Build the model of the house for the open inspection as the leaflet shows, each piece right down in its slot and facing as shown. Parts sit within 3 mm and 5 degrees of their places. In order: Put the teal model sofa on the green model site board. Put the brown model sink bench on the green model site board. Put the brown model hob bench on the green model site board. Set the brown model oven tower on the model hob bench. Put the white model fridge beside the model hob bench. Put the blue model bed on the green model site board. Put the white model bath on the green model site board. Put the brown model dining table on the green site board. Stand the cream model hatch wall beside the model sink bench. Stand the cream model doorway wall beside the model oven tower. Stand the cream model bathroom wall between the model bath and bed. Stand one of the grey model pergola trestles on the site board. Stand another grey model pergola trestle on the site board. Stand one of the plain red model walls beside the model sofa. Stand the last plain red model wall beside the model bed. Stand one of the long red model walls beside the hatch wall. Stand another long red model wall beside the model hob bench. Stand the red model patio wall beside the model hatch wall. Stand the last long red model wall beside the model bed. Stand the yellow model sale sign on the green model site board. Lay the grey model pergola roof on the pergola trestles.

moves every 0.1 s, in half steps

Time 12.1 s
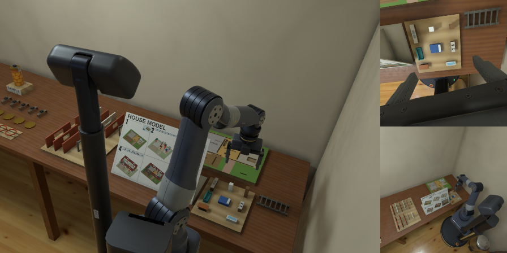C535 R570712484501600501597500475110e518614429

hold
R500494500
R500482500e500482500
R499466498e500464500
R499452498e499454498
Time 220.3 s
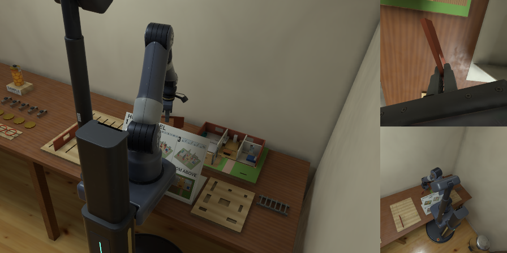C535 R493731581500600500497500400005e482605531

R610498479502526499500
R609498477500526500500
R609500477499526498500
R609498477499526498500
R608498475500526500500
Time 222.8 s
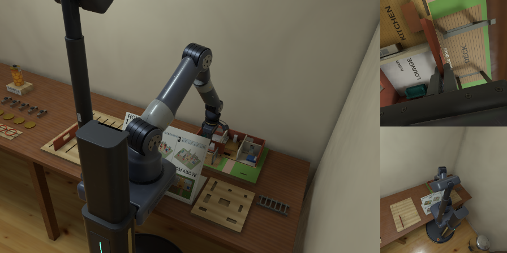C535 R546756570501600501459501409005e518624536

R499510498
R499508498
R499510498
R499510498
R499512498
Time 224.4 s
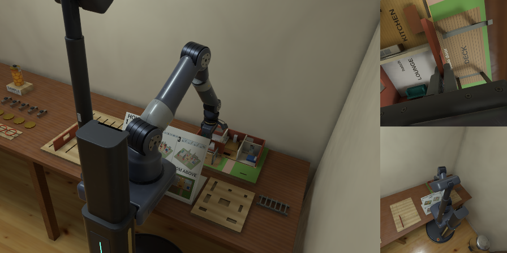C535 R546754570505600500459502409005e516623536

R502506499497500499500
R503512501
R501512502
R500510500
R499510498
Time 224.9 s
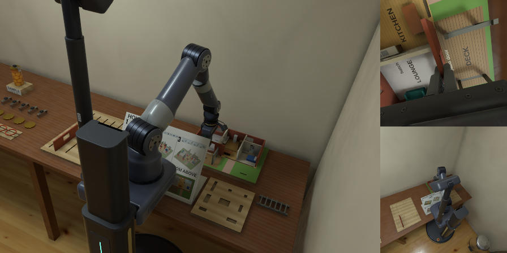C535 R547757570505600499459501409005e517625537

R499510498
R499510498
R499508498
R499504498
hold
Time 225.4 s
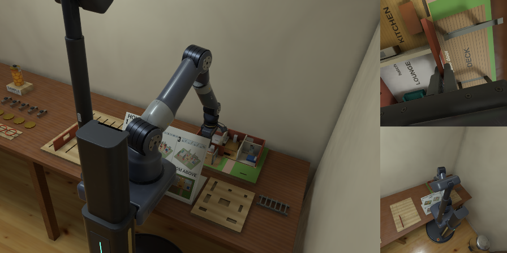C535 R547759570505600499459501409005e518627538

hold
R499502498499500498511
hold
hold
hold
R499486498
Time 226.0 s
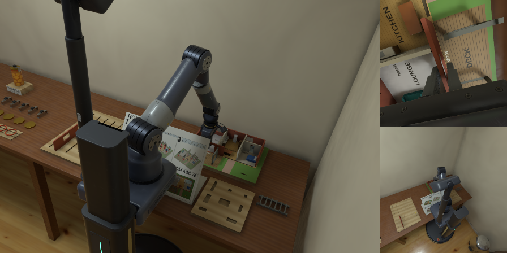C535 R546760570505600499459501409016e518627539

R499464498
R494440501500498500500
R479420503500494500500
R451430510498488501510
R420458518498480501500
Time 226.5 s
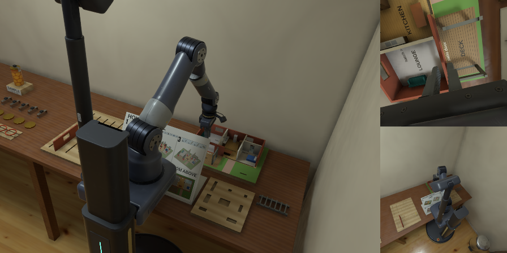C535 R541744571506600499463501407017e510616533

R398486524501474502500
R393496526501472502500
R395498525501472502500
R394500524501474502500
R393500522501474502500
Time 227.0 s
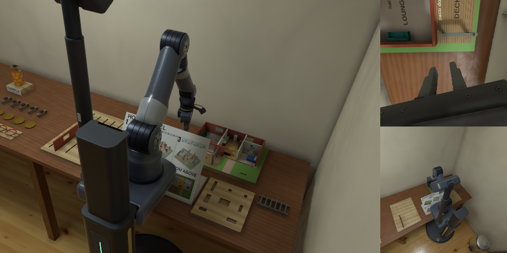C535 R513743579505600500487501401026e494612537

R393500522499472503500
R394500519499472503500
R393500517501474502500
R392500516501474502500
R393500513499474503500
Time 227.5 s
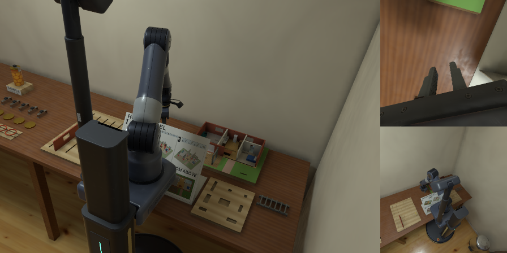C535 R484743585504600501513501401026e478612540

R392498511499472503500
R391498508501472502500
R393500504501474502500
R392500500499474503500
R392498496499474503500
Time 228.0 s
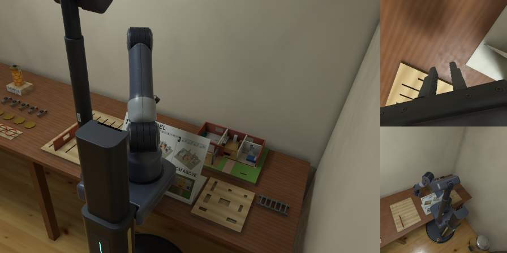C535 R454743587503600501537500407026e461613541

R391498494501472502500
R393498489501472502500
R394498486499474503500
R393498484499474503500
R392498482499472503500
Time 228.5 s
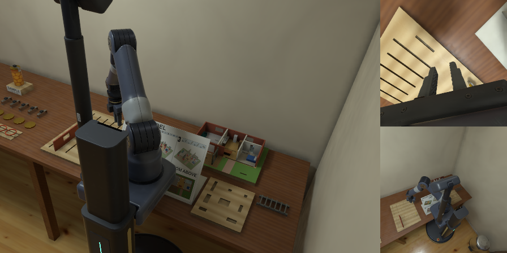C535 R424743585502600502559500420026e445616538

R392500478499472503500
R394498477499474503500
R395498475499474503500
R394498473501472502500
R394498473501472502500
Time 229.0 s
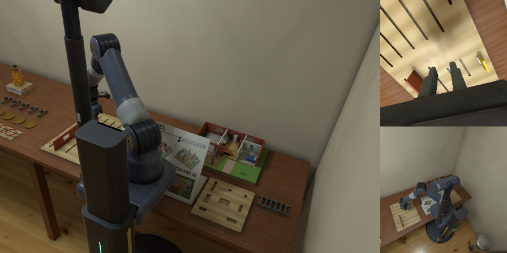C535 R394743579501600501578500438026e429621534

R398498471498474501500
R398500471498474501500
R396500467499474503500
R409508472499480503500
R430522478501490502500
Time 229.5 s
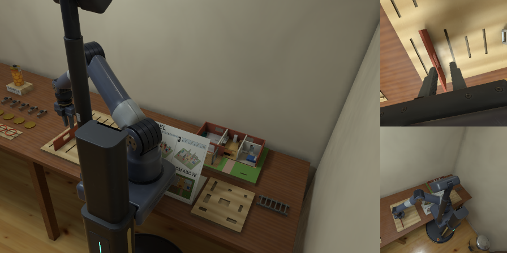C535 R367743572500600500590500457026e415629529

R456530486
R484526494
R500518500
hold
hold
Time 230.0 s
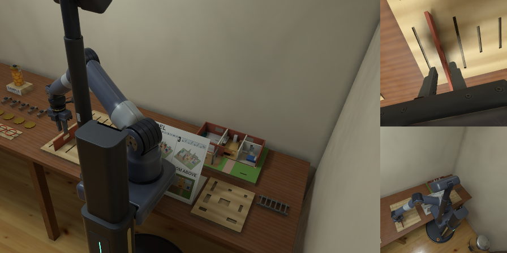C535 R361750570500600501591501459026e411635529

R502498499
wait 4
R503498501
hold
hold
hold
R504514505
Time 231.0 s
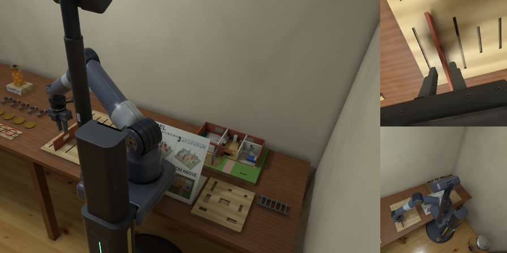C535 R361749570499600501591501458026e411635530

R507530510500500500490
R508540516
R507540514
R506534508
R504522503
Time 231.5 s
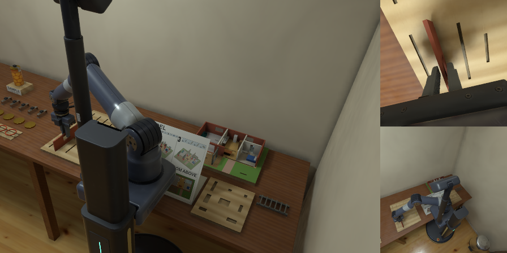C535 R362759573500600501591501458016e409641533

R502510499
R502502499
hold
R502498499500500500484
hold
hold
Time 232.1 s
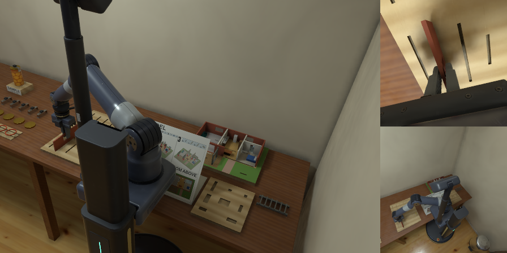C535 R362761573500600501591501458007e409642534

hold
hold
hold
R502496499
R502484499
R502468499
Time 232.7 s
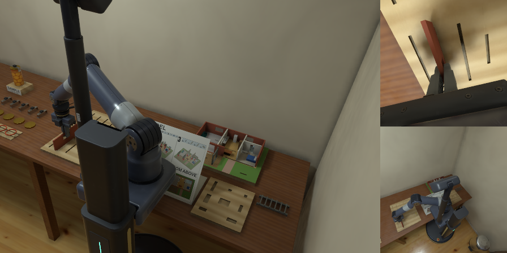C535 R362758574500600501591501458005e409642533

R502442499
R502416499
R506398499
R519396502500502500500
R549418510500510500500
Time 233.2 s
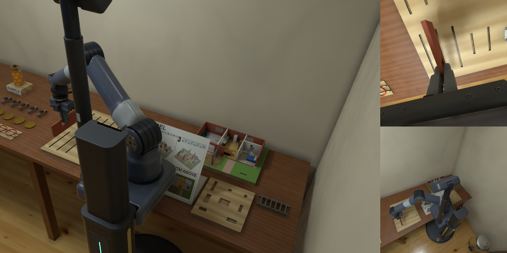C535 R365735574499600501590501457005e416628529

R578440520497516499500
R599466526497520499500
R606484527500522500500
R609496526502522499500
R609498524499522498500
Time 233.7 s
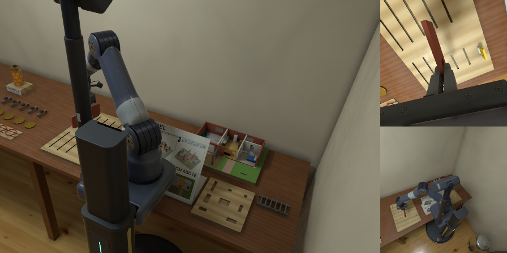C535 R392729581499600501580501441005e431616530

R608498522499522498500
R610498521500522500500
R610500517502522499500
R611500514502522499500
R610500512500522500500
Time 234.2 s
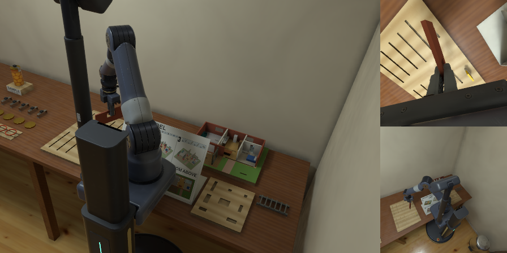C535 R422729586499600501566501425005e446610532

R609498510499522498500
R610498508499522498500
R610498503500522500500
R613500500500522500500
R611498496501522497500
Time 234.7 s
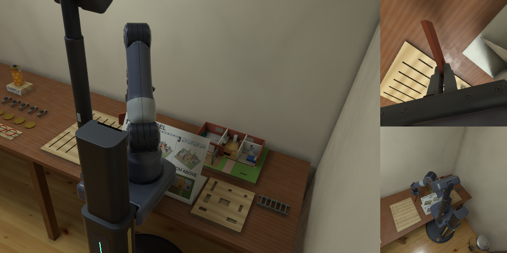C535 R453729587499600500549501413005e461607533

R611498492501522497500
R609498488500522500500
R609500482500522500500
R610500479499522498500
R610498475499522498500
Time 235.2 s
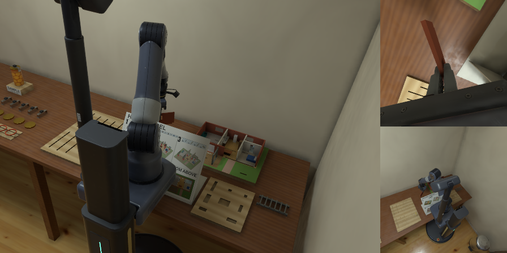C535 R482729583500600500530500404005e476604531

R608498471501522497500
R606498467501522497500
R607498465500524500500
R605498464500524500500
R604498462499522498500
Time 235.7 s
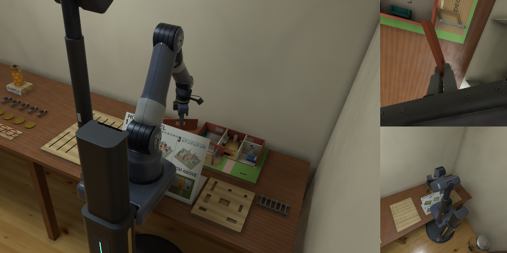C535 R511729573500600501508501400005e490603526

R603498460499520498500
R606500461500522500500
R604500462500522500500
R602498463499522498500
R604498466499522498500
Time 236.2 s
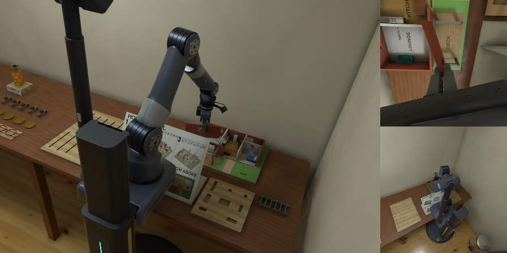C535 R539729563500600500488500401005e504605521

R606498467499522498500
R605498470499522498500
R605498470499522498500
R607498474502522499500
R605500475502522499500
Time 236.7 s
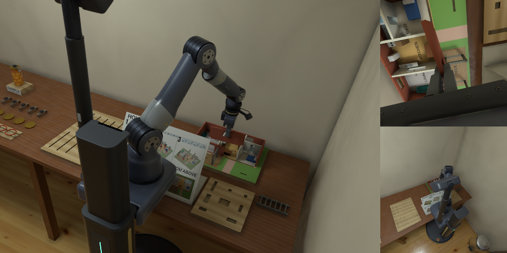C535 R568729555500600501467501406005e518611517

R598508478499518498500
R587520483499514498500
R564532490499508498500
R541542494
R519550498
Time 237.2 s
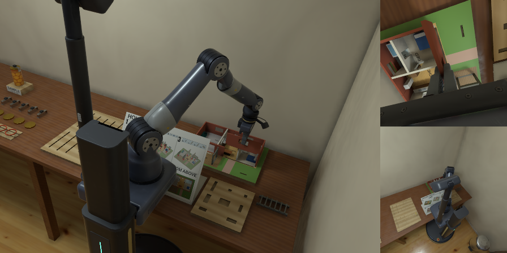C535 R587737551501600500459500409005e532622517

R505558497502500499500
R499566498
R497566499
R498550501
R500530500
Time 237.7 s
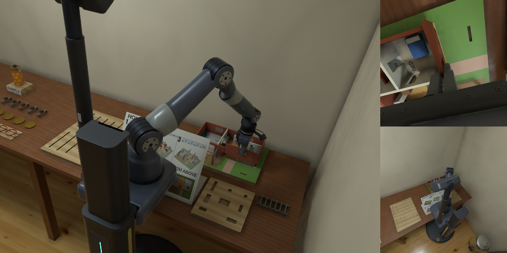C535 R587753551501600500459501409005e538631521

R499514498
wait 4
R497498499
hold
R497498499
hold
R497498499
hold
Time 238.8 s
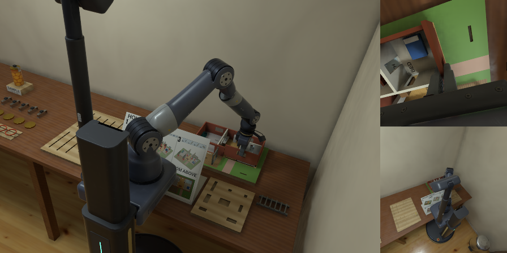C535 R587754551501600501459501409005e538632521

hold
R498504501
R497510504
R497512504
R498510501
R499510498
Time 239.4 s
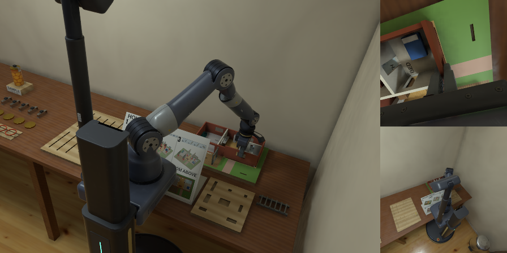C535 R586757552501600501459501409005e539634522

R499510498
R499510498
R497508499
R497504499
hold
hold
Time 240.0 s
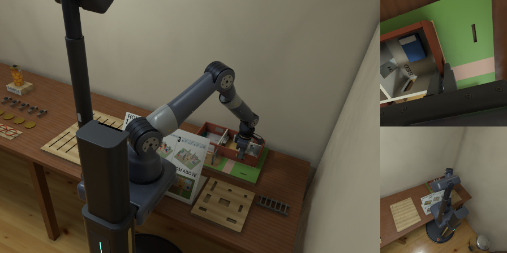C535 R586759552501600501459501409005e540636523

R497502499500500500511
hold
R499500498
hold
R499486498
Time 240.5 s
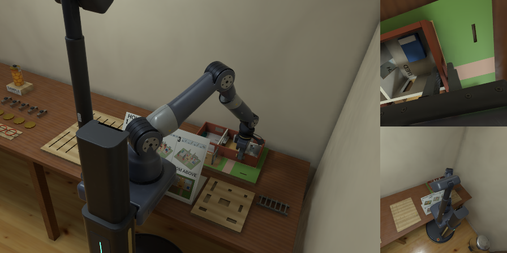C535 R586760552501600501459501409016e540636523

R499466498
R496440500
R489418501500498500500
R463422502500492500510
R427452506500484500500
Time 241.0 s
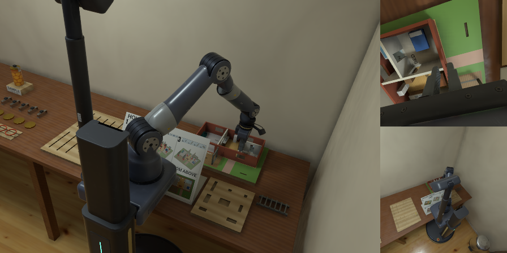C535 R583744552501600501461501408017e533624520

R401480511498478501500
R394496515498476501500
R394500515500474500500
R392500516501474502500
R394500519501476502500
